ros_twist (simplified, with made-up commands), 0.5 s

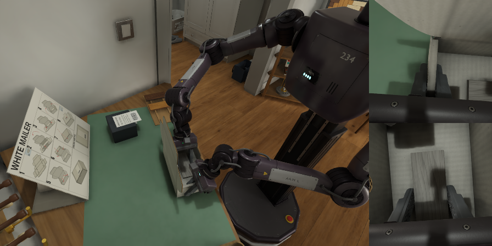R 521 -139 798, 6 38 -92, 99 -16 0, 49. L 571 -16 805, 54 -9 -84, -16 -99 0, 9. Base. Camera 790 290 1529, -36 -61 -70, -89 45 6

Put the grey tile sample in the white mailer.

right_twist: {linear: {x: -0.001, y: -0.001, z: 0.011}, angular: {x: 0.00, y: 0.00, z: 0.00}}
right_gripper: {position: 0.062}
left_twist: {linear: {x: 0.000, y: 0.001, z: 0.000}, angular: {x: 0.00, y: 0.00, z: 0.00}}
left_gripper: {position: 0.007}
cmd_vel: {linear: {x: 0.000, y: 0.000}, angular: {z: 0.000}}
